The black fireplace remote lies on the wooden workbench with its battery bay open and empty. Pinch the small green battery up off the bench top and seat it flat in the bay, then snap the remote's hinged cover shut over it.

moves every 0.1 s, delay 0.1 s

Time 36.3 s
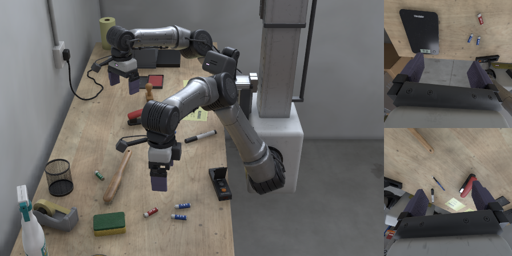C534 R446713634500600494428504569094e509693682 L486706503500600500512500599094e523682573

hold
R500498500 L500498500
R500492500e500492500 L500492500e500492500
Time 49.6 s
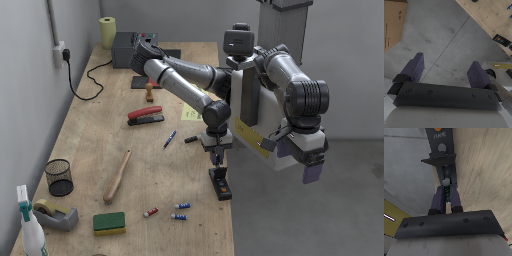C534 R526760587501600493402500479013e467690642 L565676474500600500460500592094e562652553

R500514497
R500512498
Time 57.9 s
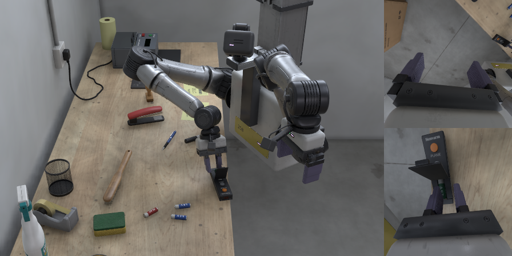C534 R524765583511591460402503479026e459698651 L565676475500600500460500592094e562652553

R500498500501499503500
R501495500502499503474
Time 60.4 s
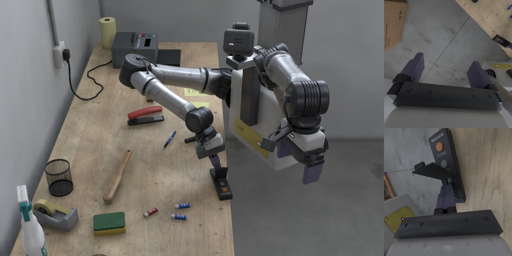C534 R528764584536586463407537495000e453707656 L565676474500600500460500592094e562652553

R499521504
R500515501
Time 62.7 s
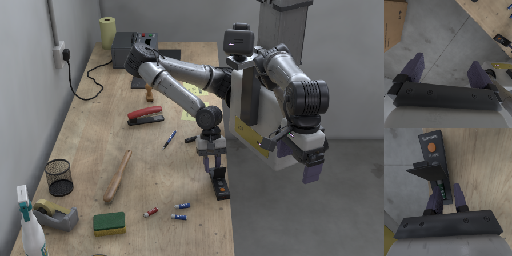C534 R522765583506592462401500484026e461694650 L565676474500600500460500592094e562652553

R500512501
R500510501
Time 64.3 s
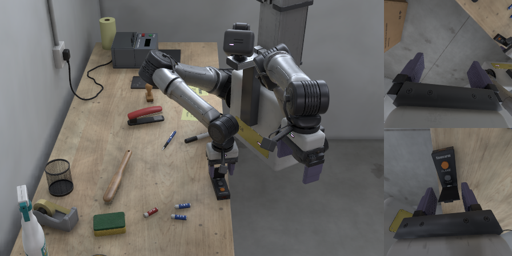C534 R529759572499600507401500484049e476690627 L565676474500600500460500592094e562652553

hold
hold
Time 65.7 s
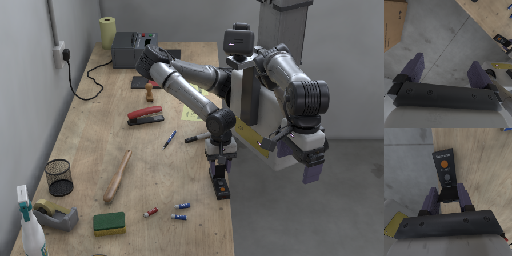C534 R528758575502599488401500484039e472688635 L565676474500600500460500592094e562652553

R499500510476499496500
R499501509480499497500
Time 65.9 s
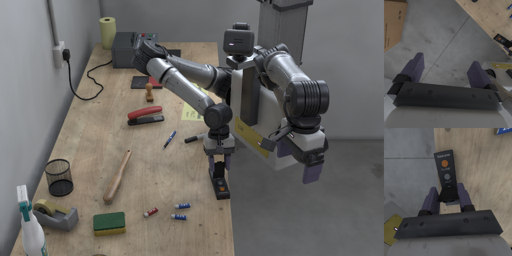C534 R528757577504595470401500484039e468687642 L565676474500600500460500592094e562652553

R499501506485500498512
R500501503492500499500
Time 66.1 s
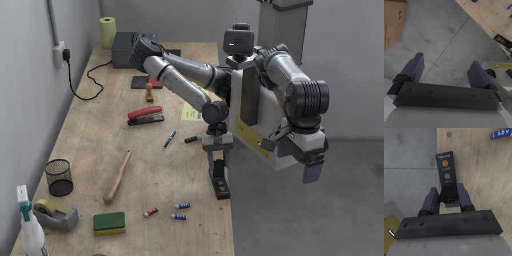C534 R527757579507589455401500484039e465688648 L565676474500600500460500592094e562652553

hold
hold
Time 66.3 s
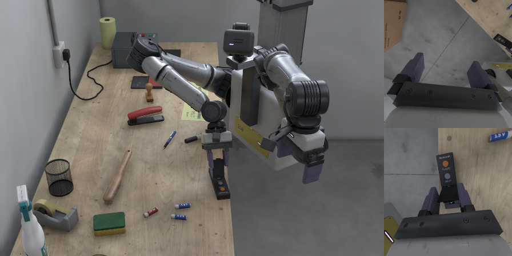C534 R527758580508586449401500484039e463689650 L565676474500600500460500592094e562652553

hold
hold
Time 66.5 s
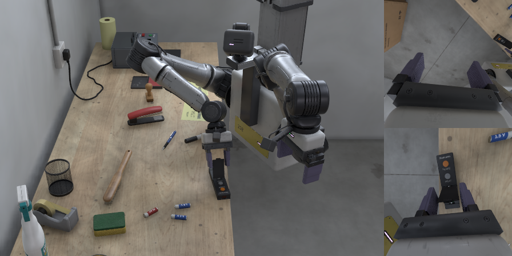C534 R527758580508586449401500484051e463690650 L565676474500600500460500592094e562652553

R500499499501500500500
R501491492503500500500
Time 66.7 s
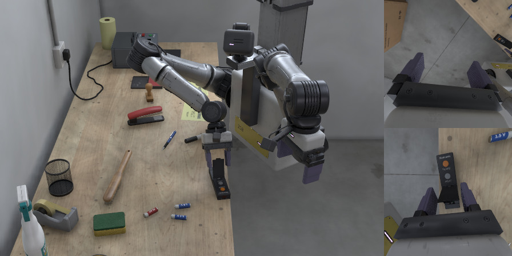C534 R527758580508586449401500484051e463690650 L565676474500600500460500592094e562652553

R501484486505500501475e512486493
R494485486505500501500e508489498
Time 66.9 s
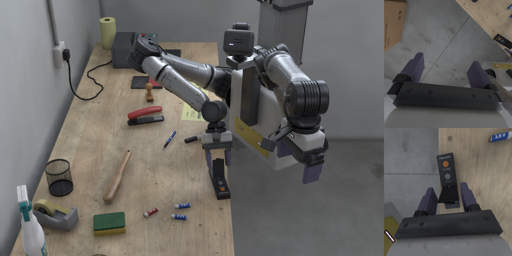C534 R528756578508587451401500484051e464689650 L565676474500600500460500592094e562652553

R487491493503500500500
R487501508
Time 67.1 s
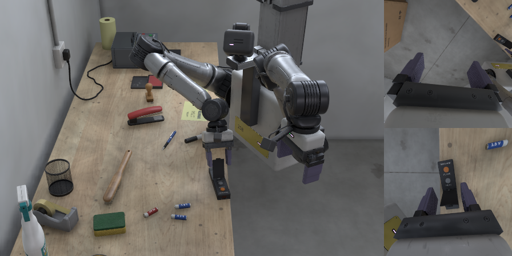C534 R527753575507589454401500484047e466686649 L565676474500600500460500592094e562652553

R492509521
R496516526
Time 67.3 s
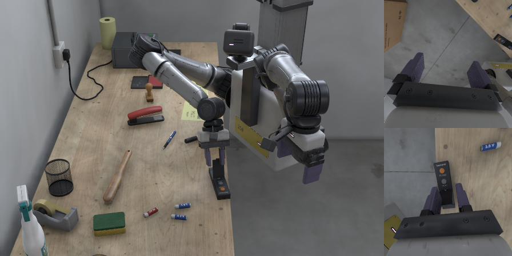C534 R524753576508589455401500484029e465687651 L565676474500600500460500592094e562652553

R497520523
R497522517e494508505
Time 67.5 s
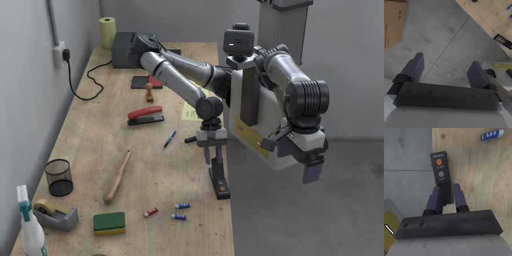C534 R523756582508589455401500484026e463688655 L565676474500600500460500592094e562652553

R498521511
R499518507
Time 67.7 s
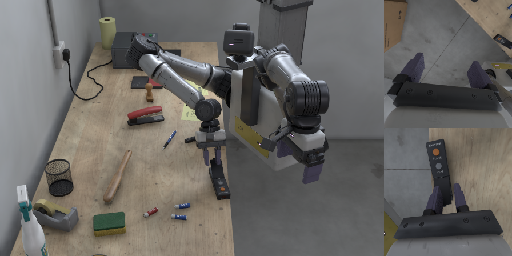C534 R522760585508589455401500484026e461690656 L565676474500600500460500592094e562652553

R500515504
R500512501
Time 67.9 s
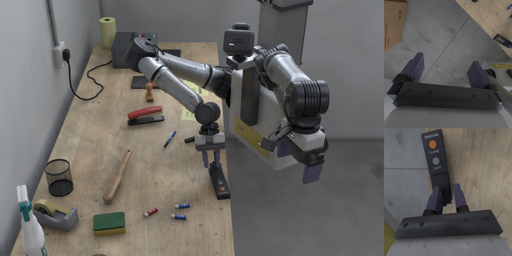C534 R522764587508589455401500484026e460692656 L565676474500600500460500592094e562652553

R500509500
R500511500
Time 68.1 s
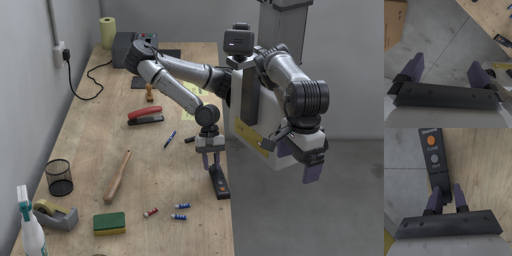C534 R522766587508589455401500484026e459694655 L565676474500600500460500592094e562652553

R500512500
R500512500501500501500
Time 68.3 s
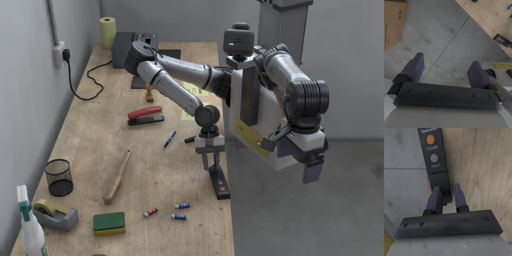C534 R522767587508589455401501484027e459695655 L565676474500600500460500592094e562652553

hold
R500512500
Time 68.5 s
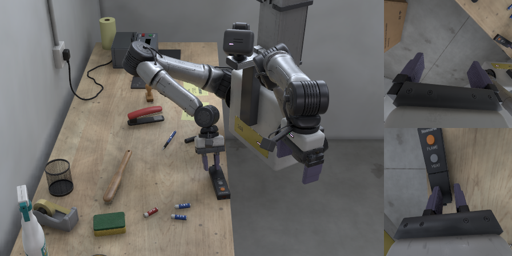C534 R522767587509589455401501483027e459695655 L565676474500600500460500592094e562652553

hold
R500510500
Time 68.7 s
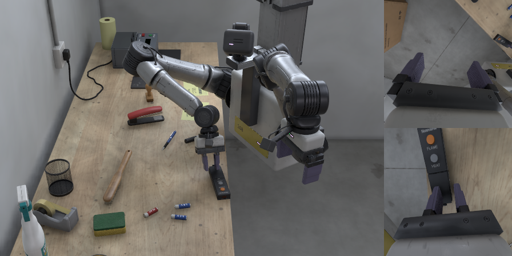C534 R522767587509589455401501483027e459695655 L565676474500600500460500592094e562652553

R500499501e503495499
R500486502500500502524e506485507
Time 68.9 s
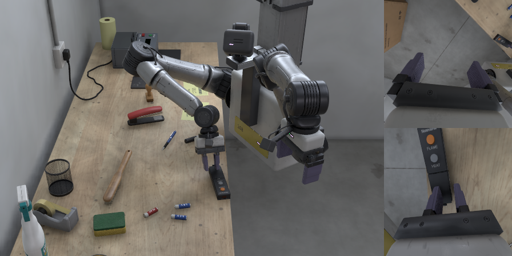C534 R522767587509589455401501484026e459695655 L565676474500600500460500592094e562652553

R499469506e508476519
R497457511500500501540
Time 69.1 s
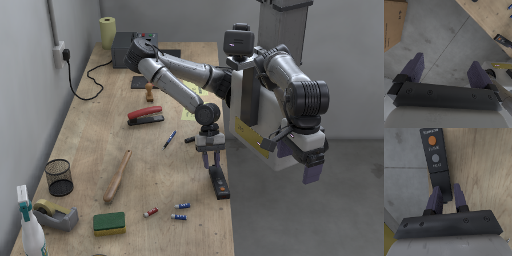C534 R522763588508589456401500483026e460692656 L565676474500600500460500592094e562652553

R496453515500500500540
R497456517500500500540
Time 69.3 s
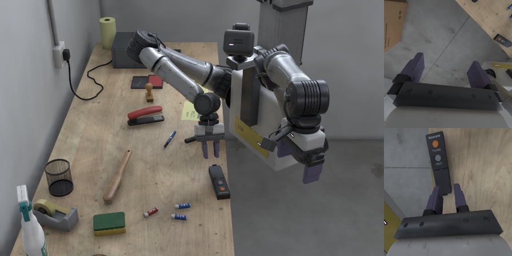C534 R521754591507589456401500484030e461687662 L565676474500600500460500592094e562652553

R499464514500500500540
R499475510500500500540
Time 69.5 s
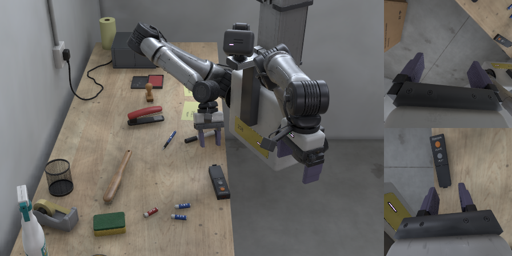C534 R521744594507589455401500484048e462683671 L565676474500600500460500592094e562652553

R499487504500500500540
R500496501500500500533
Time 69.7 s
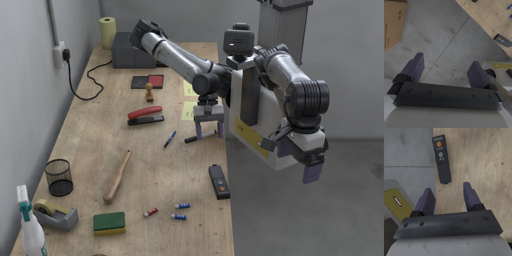C534 R520740596507589455401500484066e463681675 L565676474500600500460500592094e562652553

hold
hold
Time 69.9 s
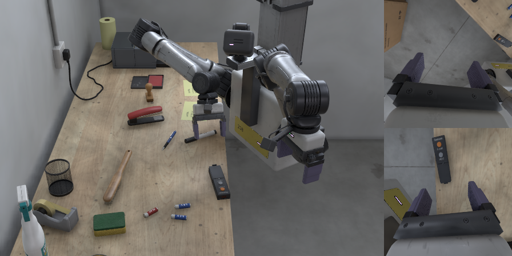C534 R520739596507589455401500484084e463681676 L565676474500600500460500592094e562652553

hold
hold
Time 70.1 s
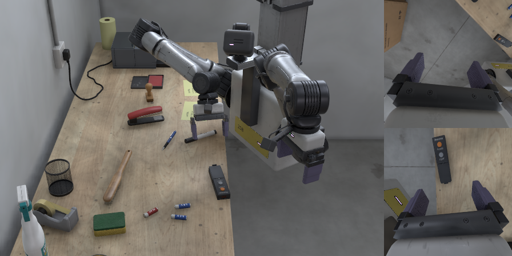C534 R520739596507589455401500484094e463681676 L565676474500600500460500592094e562652553

hold
hold
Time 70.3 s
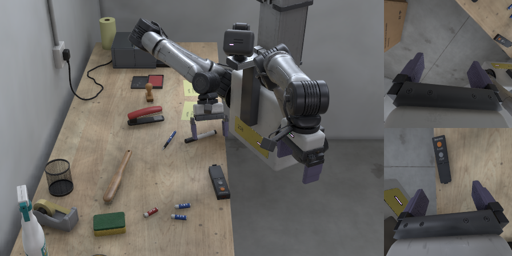C534 R520740596507589455401500484094e463681676 L565676474500600500460500592094e562652553

hold
hold
